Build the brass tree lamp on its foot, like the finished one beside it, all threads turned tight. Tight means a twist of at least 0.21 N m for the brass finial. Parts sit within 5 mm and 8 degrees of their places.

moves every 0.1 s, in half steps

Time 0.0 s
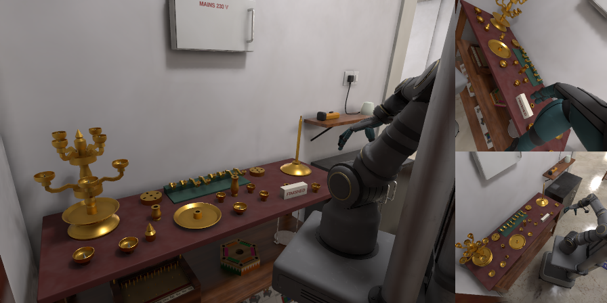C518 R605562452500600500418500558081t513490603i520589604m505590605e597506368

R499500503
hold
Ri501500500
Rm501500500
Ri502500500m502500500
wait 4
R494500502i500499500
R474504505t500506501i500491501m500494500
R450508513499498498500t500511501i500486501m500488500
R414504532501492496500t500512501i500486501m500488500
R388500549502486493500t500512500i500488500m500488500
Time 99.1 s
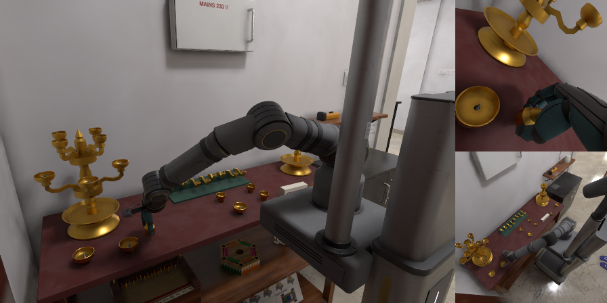C518 R443618423500600500455500589025t513520604i521557605m505558605e525531396

R521460529500494500500
R537436557500492500500
R554424581500490500500
R565420600500490500500
R573422606
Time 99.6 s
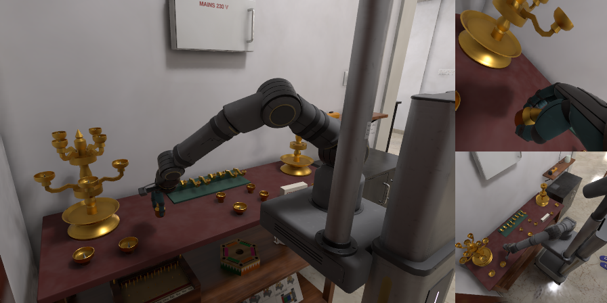C518 R451607435500600500450500587025t513520604i521557605m505558605e531516399

R574424610
R576428609501500497500
R576430609501504497500
R578430608501506497500
R578432608
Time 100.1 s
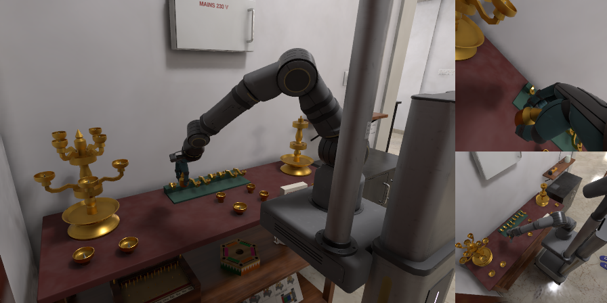C518 R467591458500600500450500587024t513520604i521557605m505558605e542501410

R580432610
R580434610499498498500
R582434607501490497500
R584436606502480499500
R585436604502470499500
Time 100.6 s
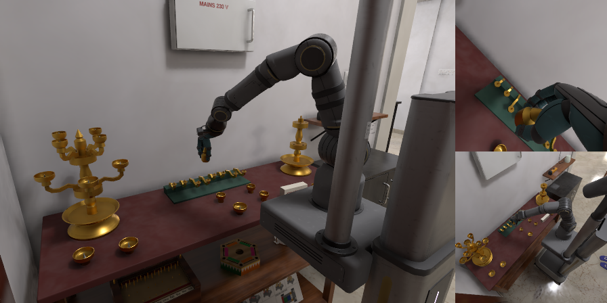C518 R484578481501600501447500585024t513520604i521557605m505558605e556492422

R584438602500462500500
R582442596499454498500
R581446593502448499500
R580446591502442499500
R585446591503438501500
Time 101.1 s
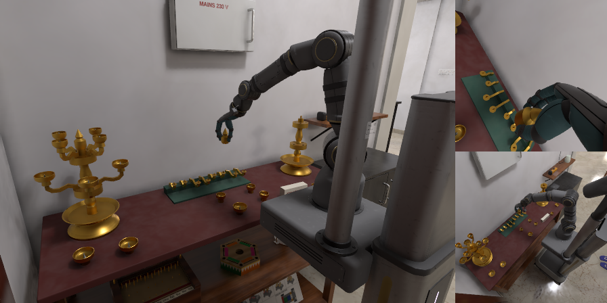C518 R501566501502600501423501563024t513520604i521557605m505558605e569489431

R590442594503434501500
R595442596503432503500
R601442594503434501500
R606446592503440501500
R609448589501448502500
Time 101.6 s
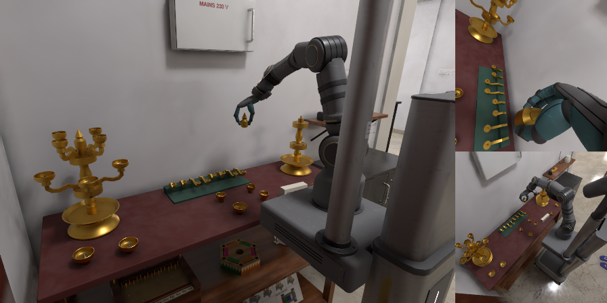C518 R521554520500600503402500522024t513520604i521557605m505558605e567492442

R610450585500458500500
R606452580500468500500
R591458568500478500500
R568468550500488500500
R543480532
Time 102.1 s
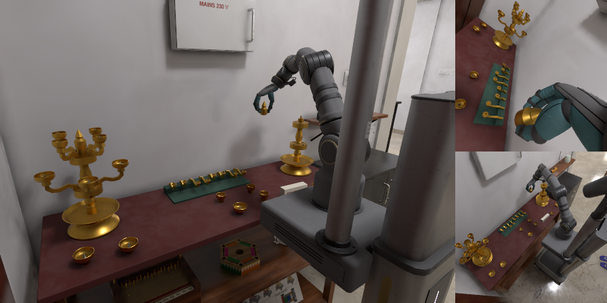C518 R542545536499600502400499499024t513520604i521557605m505558605e568501460

R520488516
hold
hold
Rt503519495i498490498
hold
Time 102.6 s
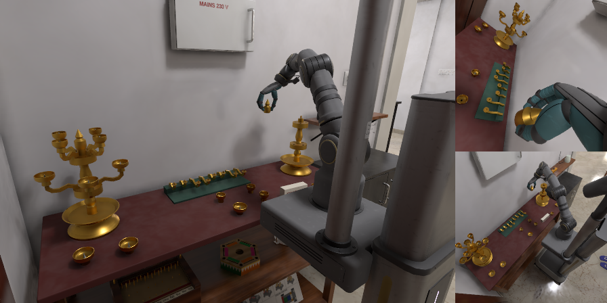C518 R545544538499600503400499499024t513520604i521557605m505558605e569503463

hold
hold
hold
R499500498
hold
hold
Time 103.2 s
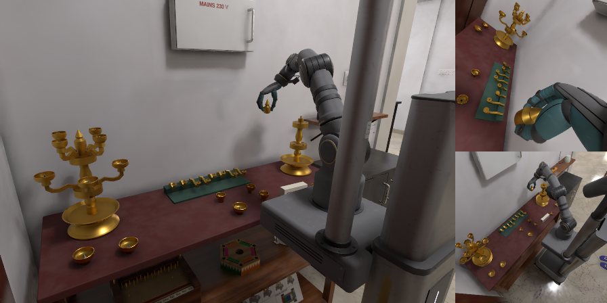C518 R544544538499600503400499499025t514521605i520557606m505558605e569503462

hold
hold
B500494500
B500481500
R505498502 B500467500
B500455500
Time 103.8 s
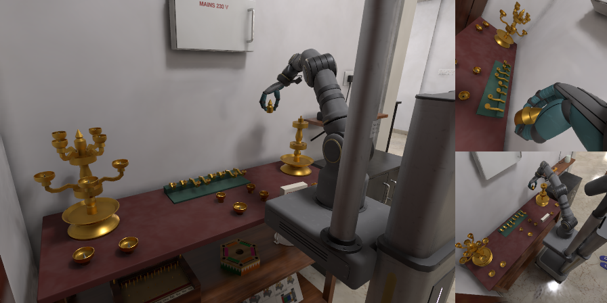C518 R550544542500600503400500499024t514521605i520558606m505558605e575503466

B499446500
Rt501519495i498489497 B499440500
B500438500
B500440500
B500446500
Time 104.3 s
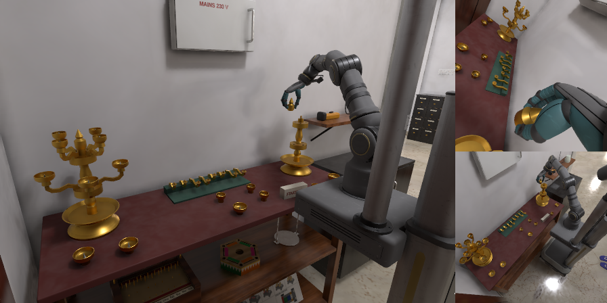C518 R577544558499600503400499499025t514521605i520558606m505558605e602502483

B500454500
B500466500
Rt500519494 B500480500
hold
hold
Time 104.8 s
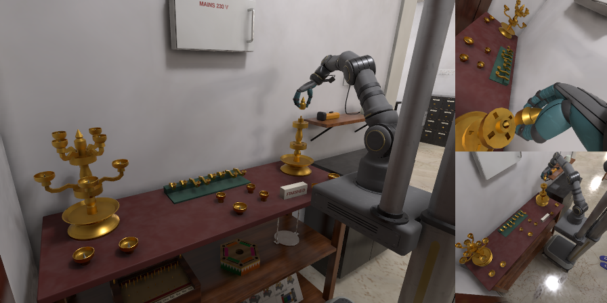C518 R591544567499600503400499499025t513521605i520557606m505558605e615502491

hold
hold
hold
hold
hold
R501506497500492500500
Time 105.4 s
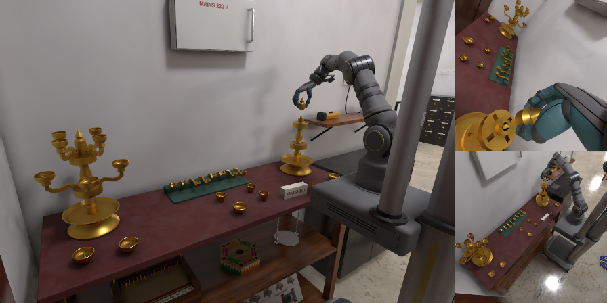C518 R590544566499600503400499499024t513521605i520557606m505558605e614502491

R501516497500484500500
R501524497500478500500
R500526500500480500500
R500520500500486500500
hold
